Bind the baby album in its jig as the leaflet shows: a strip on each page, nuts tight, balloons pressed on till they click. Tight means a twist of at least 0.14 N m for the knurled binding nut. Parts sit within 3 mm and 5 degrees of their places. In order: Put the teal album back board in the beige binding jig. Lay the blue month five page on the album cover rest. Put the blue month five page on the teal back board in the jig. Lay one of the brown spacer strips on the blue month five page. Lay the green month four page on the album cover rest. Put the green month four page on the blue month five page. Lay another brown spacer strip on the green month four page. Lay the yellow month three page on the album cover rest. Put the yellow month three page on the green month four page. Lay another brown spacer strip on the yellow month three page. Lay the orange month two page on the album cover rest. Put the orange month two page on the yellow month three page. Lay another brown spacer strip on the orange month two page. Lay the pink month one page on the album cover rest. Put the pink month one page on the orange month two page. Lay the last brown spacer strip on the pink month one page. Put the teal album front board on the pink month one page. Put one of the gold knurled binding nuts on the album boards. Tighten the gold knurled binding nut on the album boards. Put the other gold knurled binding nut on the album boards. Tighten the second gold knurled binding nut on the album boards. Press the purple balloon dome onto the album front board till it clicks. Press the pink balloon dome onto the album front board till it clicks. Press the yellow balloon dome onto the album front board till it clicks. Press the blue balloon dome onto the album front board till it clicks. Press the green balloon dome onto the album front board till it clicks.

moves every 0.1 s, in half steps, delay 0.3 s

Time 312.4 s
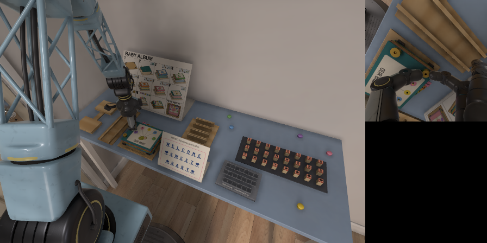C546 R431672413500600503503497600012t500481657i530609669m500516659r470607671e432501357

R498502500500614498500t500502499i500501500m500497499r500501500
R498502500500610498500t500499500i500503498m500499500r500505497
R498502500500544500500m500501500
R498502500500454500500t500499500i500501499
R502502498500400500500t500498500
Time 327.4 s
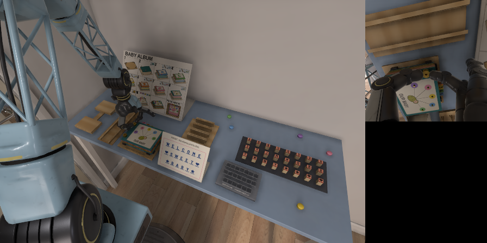C546 R431672413503600502578497563012t500481657i530601674m500517659r470602673e418502357

R502502498500402500500t500498500m500500499
R500500498500384500500t500497500m500502500
R498500500500382500500t500496500m500503500
R500500498500384500500
R502500500500384502500i500502499m500501500r500503498
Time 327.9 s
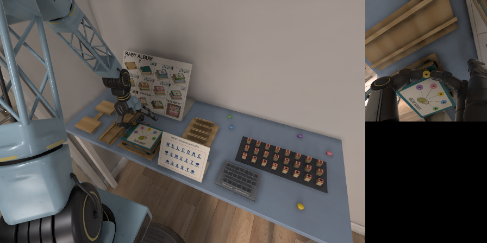C546 R431672413502600503569496572016t500480657i530605671m500519659r470605672e423501357

R502500500498384502500i500510493r500511492
R502500500498386502500i500513491m500500501r500513491
R500500500500386502500t500500501i500513491r500514490
R502500500500386502500i500510492r500510492
R502500500500388502500i500506495
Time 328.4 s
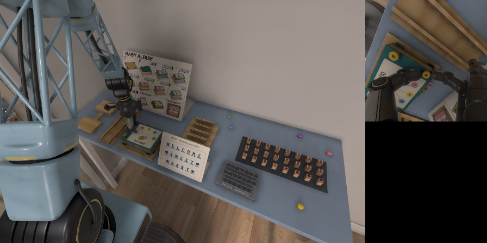C546 R431673413499600503467497594021t500477657i530611668m500521659r470611668e442501358

R500500500500390502500i500505496r500503497
R500500498500392500500r500504496e556516502
R502500500500392500500i500502498
R500500502500394502500r500505496
R502500500498408502500r500503497
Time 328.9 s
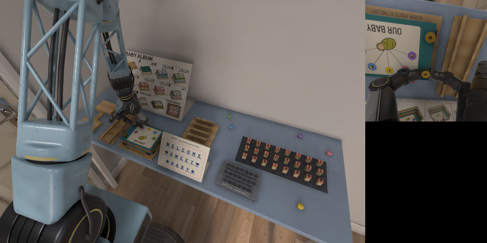C546 R430672413497600501402497517022t500476658i530623658m500522660r470621660e459505358

R502502500500448500500r500503497
R498500500500484500500r500501499
R498500500
hold
R500500500500502500500t500502500m500498500
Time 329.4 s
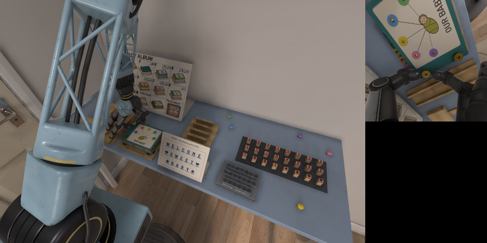C546 R431672413497600498416497446022t500476658i530625657m500522660r470624657e470509359

R500500498500506500500t500505500m500495500
R500500498500520500500m500495500
R500500500500558500500t500501499i500499501m500498499r500499501
R498498498500590500500t500503498i500495504m500494497r500495504
R498498498500604498500t500505496i500493506m500490494r500493506
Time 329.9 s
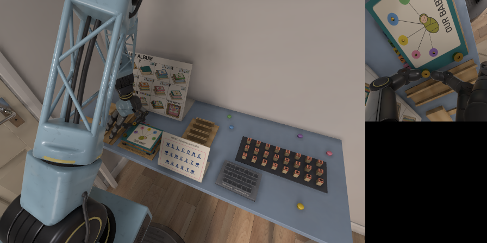C546 R431673413497600498414496449016t500479658i530625657m500519660r470625657e469508359

R500498498500608498500t500507496i500493506m500489494r500493506
R500500500500610500500t500508497i500492506m500489495r500492506
R500500500502610500500i500492506r500492506
R500498498500610498500i500492506m500490496r500492506
R498500498500612498500t500506497i500492505r500492505
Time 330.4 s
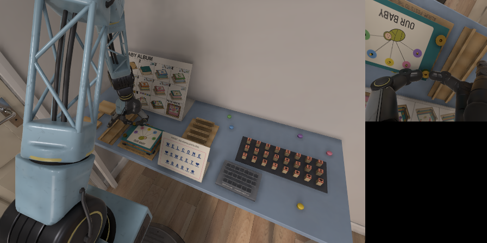C546 R431672413497600501406497533012t500480657i530618663m500516659r470618663e454503358

R498500500500614498500t500505497i500492505m500491496r500492505
R498500500500614498500t500504498i500493504m500493497r500493504
R498500500500614500500i500493504m500494497r500493504
R498500500500614500500t500503498r500494503
R500500500500614498500t500502499i500496502m500496498
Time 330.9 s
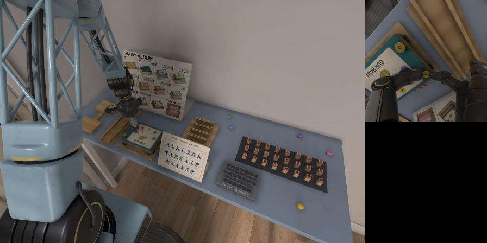C546 R431672413499600503482497598012t500481657i530606671m500517660r470606671e436501357

R498500500500614498500t500501499i500499500m500497498r500499500
R498500500500614498500t500501500i500501499m500499500r500501499
R500500500500608498500t500499500i500502499m500499500r500502499
R500502498500538498500m500501500
R500502498500450500500t500499500
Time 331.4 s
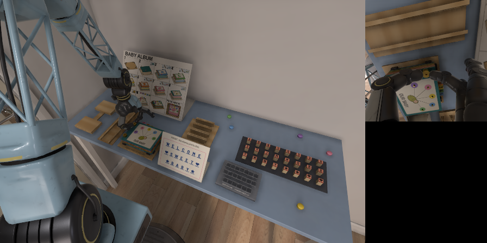C546 R431672413502600502578497562013t500481657i530599674m500517660r470599674e418502357

R500502498500398500500t500498500m500501500
R500500500500384500500t500497500m500502500
R498500500500382500500t500496500m500503500
R500500498498384502500t500497500
R502500500498384502500i500509495r500509495
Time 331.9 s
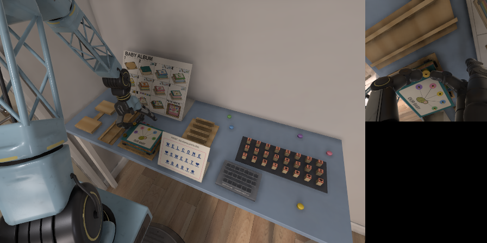C546 R431672413503600503568496573016t500480657i530601673m500519660r470601673e423501357

R502500500500384502500i500516490r500515490
R502500500500384502500i500515490r500516489
R502500500500386502500t500500501i500511492r500514490
R502500500500388502500i500508493r500510492
R500500500500388502500i500507494
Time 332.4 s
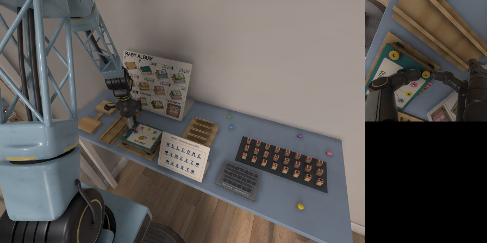C546 R430672413499600503465497594021t500477657i530613667m500522660r470611667e442501358

R500500500500390500500r500502498
R502500500500392500500
R500500500498392500500i500501499r500503497
R502500500498394502500r500505496
R500502500500412502500
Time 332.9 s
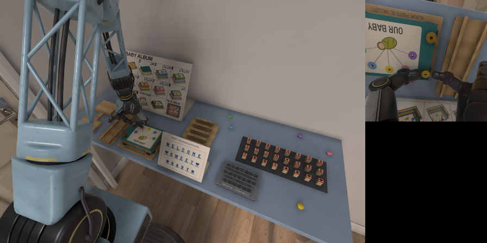C546 R430672413497600501401497515022t500476658i530624657m500522660r470620661e460505358

R500504500500452502500
R500504500500486500500
R500504500
hold
hold
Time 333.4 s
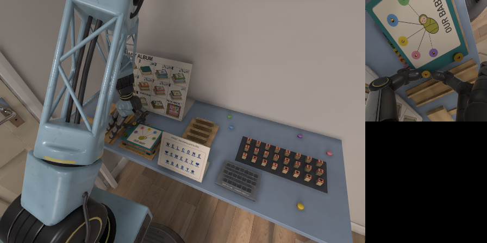C546 R431673413497600498416496446021t500477658i530625657m500522660r470623658e470509359

R498504500500504500500t500502500m500497500r500501499
R498504498500506500500t500504500m500495500
R498504498500506500500
R500502498500506502500t500503501m500495500r500502498
R500502498500506502500t500501500i500499501m500496498r500502498
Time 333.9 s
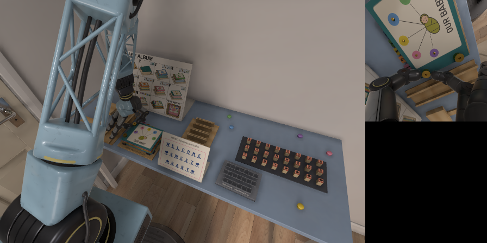C546 R431673413498600499415497447018t500478657i530625657m500519660r470623659e470509359

R500504498498506500500t500506496i500495504m500487492r500499501
Rt500511493i500493506m500479486r500495504
Rt500513493i500493506m500477486r500492506
Rt500514493i500492506m500477487r500491507
Ri500492506r500492506
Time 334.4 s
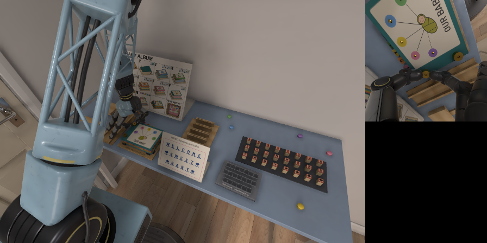C546 R431673413498600498413497450012t500481656i530621660m500516658r470620661e469509359

R500502500500504502500i500492506r500492505
R500502500500512502500i500492505r500494504
R500502500500524500500i500492505r500495503
R500502498500542500500r500494503
R500502498500556500500i500494503r500496502
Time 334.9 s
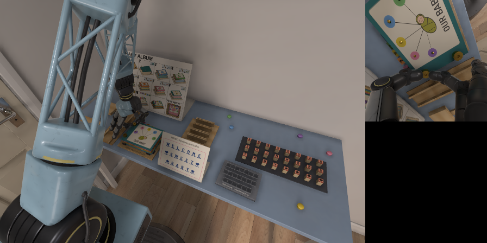C546 R431673413497600498412496453011t500481657i530609669m500516659r470607670e469509359

R500502498500560500500r500496502
R500502498500562500500i500495502r500495502
R500502498500562500500i500495502
R500502498500562500500
R498502498500562500500i500496502r500496502
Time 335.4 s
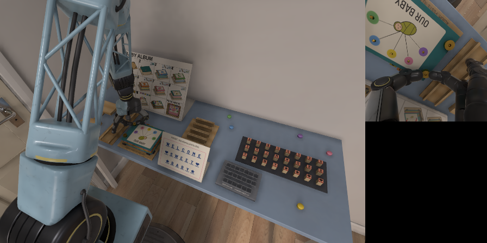C546 R431673413496600500400496499011t500481657i530600674m500516659r470601674e461506359

R498502498500562500500
R498502498500562500500
R498502498500562500500
R498502498500562500500
R498502498500562498500
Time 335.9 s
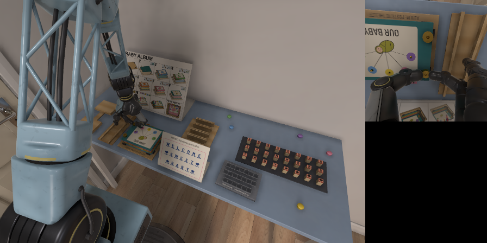C546 R431673413497600502415496553011t500481657i530595676m500516659r470595677e452503358

R498502498500562498500
R498502498500560500500
R498502498500560500500
R498502498500562500500
R498502498500562498500
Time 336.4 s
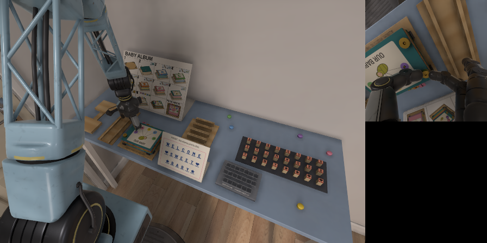C546 R431673414498600503456497590011t500481657i530594677m500516659r470594677e443502358

R498502498500562498500
R498502498502562500500
R496502497502562500500
R496502497500562498500
R496502497500562498500
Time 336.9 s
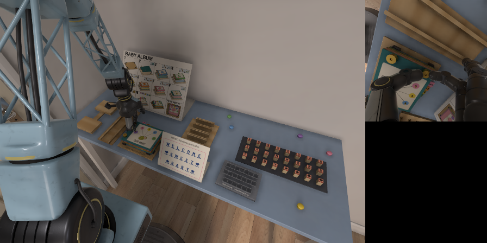C546 R431673414500600503511497599011t500481657i530594677m500516659r470594677e433501358

R498502498500562500500
R498502498500562500500
R498502498500562498500
R496502497500558498500
R496502497500536500500
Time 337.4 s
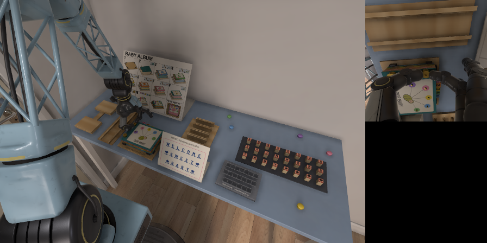C546 R431673413502600503562497578011t500481657i530594677m500516659r470594677e424502358

R498502498500514500500
hold
hold
hold
R498502498500504500500
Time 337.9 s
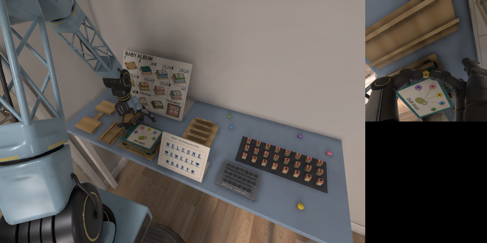C546 R431673413503600502581497558011t500481657i530594677m500516659r470594677e419502358

R498502498500516500500
R498502500500528500500
R498502500500534498500
R498500500500534498500
R498500500500522500500
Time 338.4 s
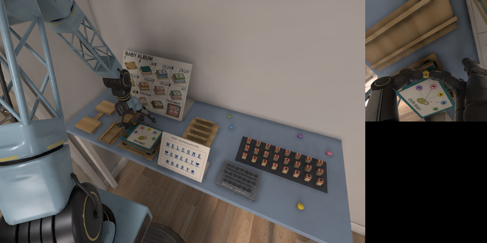C546 R431673413503600502587497550011t500481657i530594677m500516659r470594677e418503358

hold
hold
R498498500500500498500t500507496m500487494
R498494498500490500500t500500499m500499500
R498494498500452500500t500499500m500501500
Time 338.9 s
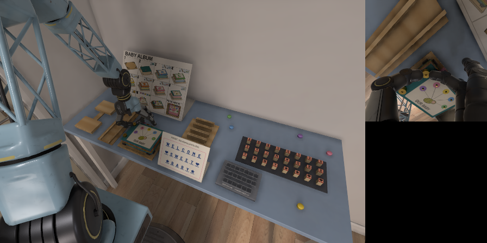C546 R431673413503600501593497536011t500481657i530594677m500516660r470594677e415503358

R498496498500412500500
R498500500500392500500t500498501m500500499
R500500500500390502500t500498500
R500500500500390502500t500496500m500502499
R502500498500390502500m500503499
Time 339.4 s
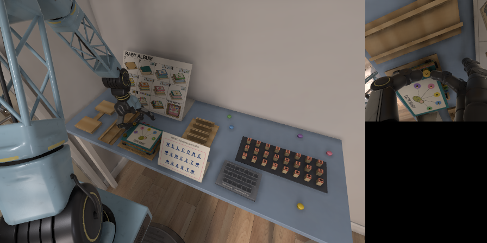C546 R431672413503600503559496580015t500481657i530594677m500519660r470594677e423501357

R500500500500390502500
R502500500500392502500
R502500500500392502500i500514493r500514493
R502500500500390500500t500499501i500519489m500500501r500519489
R502500500500390500500i500522486r500519489
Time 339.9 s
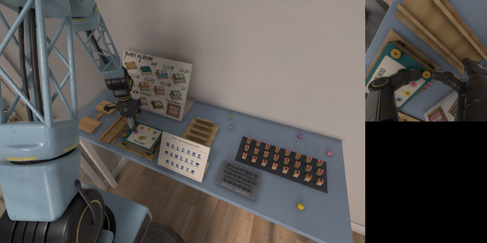C546 R430672413499600503461496592021t500477657i530594677m500521659r470594677e441501357

R500500500498390502500i500515489r500515489
R502500500498392502500i500512491r500512490e562516504
R502500500500392502500i500507494r500505495
R498500500500392502500i500504496r500507494
R502500500500400500500i500502498
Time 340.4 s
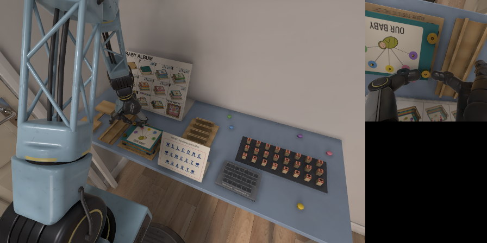C546 R431672413497600500401497513022t500476658i530620661m500522660r470617664e458504358

R502504500500436500500r500507494
R498506500500476500500
R498506500r500504496
Rr500502498
R500502500r500502498
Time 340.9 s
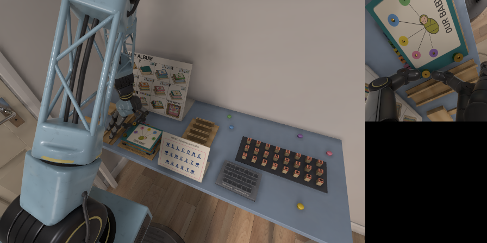C546 R431673413497600498416497446022t500476658i530625657m500522660r470622659e469508359

Rr500504497
Rt500501501m500498500r500503497
R500502500500502500500t500501500m500498499r500502498
R500504500500504500500t500503499i500497503m500494497r500497502
R500504498t500508497i500493506m500487494r500493506
Rt500513494i500493506m500481489r500493506
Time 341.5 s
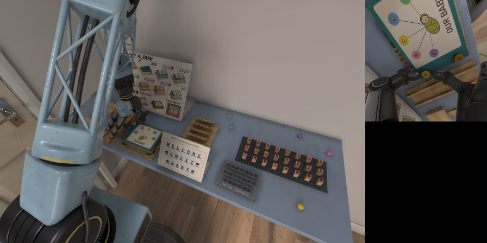C546 R431673413498600498416497446021t500476658i530625657m500521660r470624657e468508359

Rt500513493i500492506m500479488r500492506
Rt500514493i500492506m500479488r500492506
R502502500500504502500i500492506m500478488r500492506
Ri500492505r500492505
R500502500500504500500i500492505r500492505
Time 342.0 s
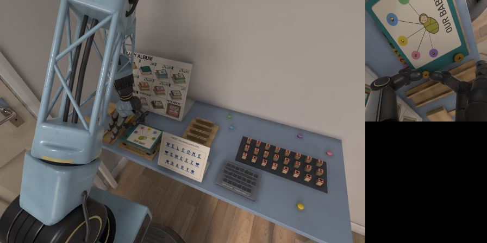C546 R431673413498600499415497447012t500480656i530616664m500516658r470616664e468508359

R500502500498506500500i500492505m500477487r500492505
Ri500492505r500492505
R502502498500502500500i500492504r500493504
hold
hold
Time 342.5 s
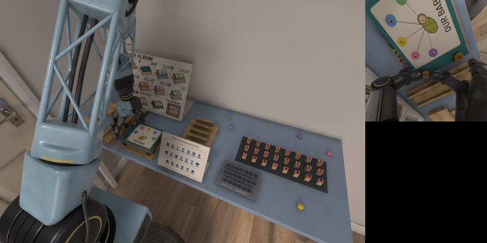C546 R431673413497600498413497451012t500481657i530604672m500516659r470604672e468508359

R500502500500512500500i500496501
R500502500500526500500
R500502500500542500500
R500502498500554500500
R500502498500560500500
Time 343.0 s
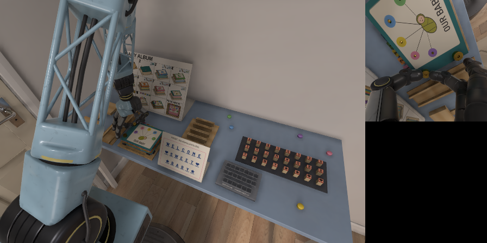C546 R431673413497600499410497456012t500481657i530595676m500516659r470598675e466508359

R500502498500562500500
R500502498500564500500
R500502498500564500500
R500502498500562500500
R500502498500560500500
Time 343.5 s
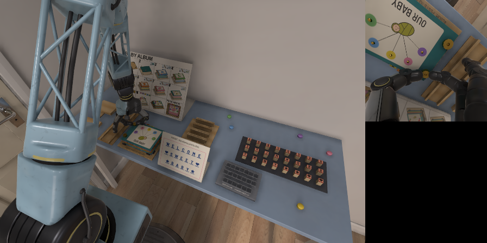C546 R431673413497600500400497504012t500481657i530594676m500516659r470598675e458505359

R500504500500546500500
R500504500500532500500
R500500500500498500500
hold
R500500500500496500500
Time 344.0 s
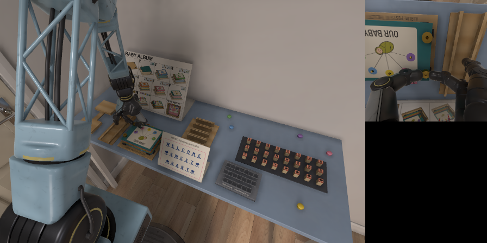C546 R431673413497600502413496549012t500481657i530594676m500516659r470598675e452503358

hold
hold
R500500500500516500500
R500500500500530500500
R500500500500536500500
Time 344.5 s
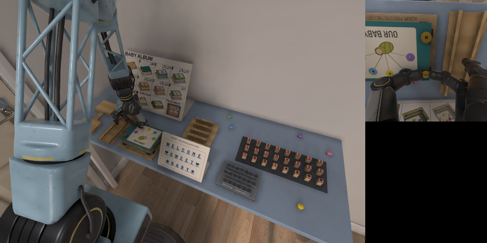C546 R431673413497600501412497547012t500481657i530594676m500516659r470598675e452503358

R500502498500534500500
R500502500500522500500
R500502500m500477485r500499500
hold
hold
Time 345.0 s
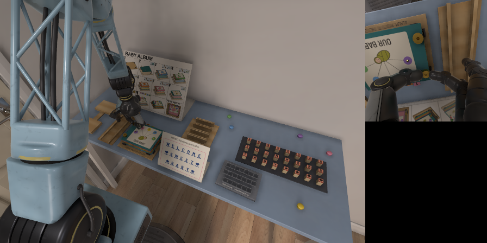C546 R431673413497600502425496567012t500481657i530594676m500516660r470598675e448502358

R500500500t500507497m500487493
R500498500500502500500t500501500m500499500
R500496500t500499500m500501500
R502496500
R502494500t500498500m500501500
R500488500t500498500i500502499m500502500r500502499
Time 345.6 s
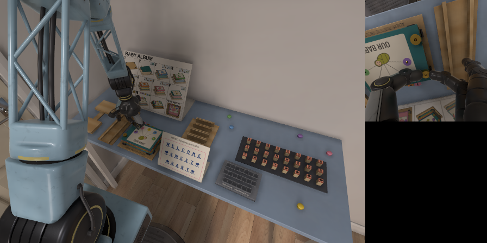C546 R430672413497600502427497568013t500480657i530594676m500517660r470597675e448502358

R500480500t500495500i500507497m500505500r500507497
R504476499t500492500i500515492m500508500r500515491
R527478498t500494501i500521488r500516490
R555484497i500519488r500515489
R586488494i500515489r500513490
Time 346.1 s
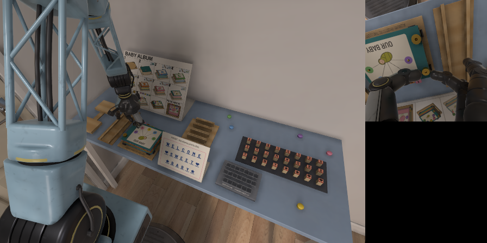C546 R431668413497600502427497568023t500476657i530601673m500522660r470604672e449500355

R608488491500500500500i500509493r500510492
R618488490502498500500
R620492490504496499500i500503498
R621496488505492497500i500501499
R619498486505490497500
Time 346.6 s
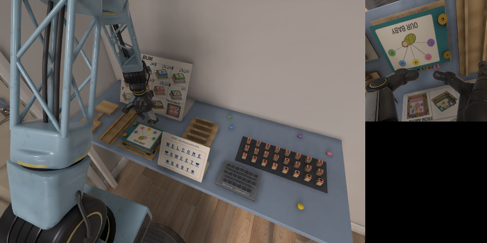C546 R454664411497600503426496568030t500472658i530623658m500526660r470623658e463498348

R619500486506488497500
R619502486506488497500
R619504486509488495500
R619504486509486495500
R619504484508486497500
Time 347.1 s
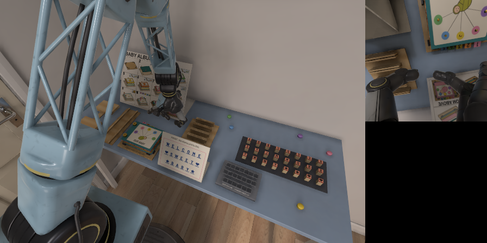C546 R486664408499600508420494560030t500472658i530624657m500526660r470624657e481499339

R619506484506490497500
R621506486506492497500
R619506488506492499500
R621504486504494499500
R621506488504494499500
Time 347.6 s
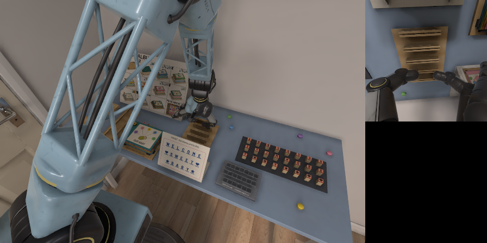C546 R519665405500599514414493550030t500472658i530624657m500526660r470624657e500504329

R618506490
R621506488502496498500
R621506488
R618508490502498498500
R618508490
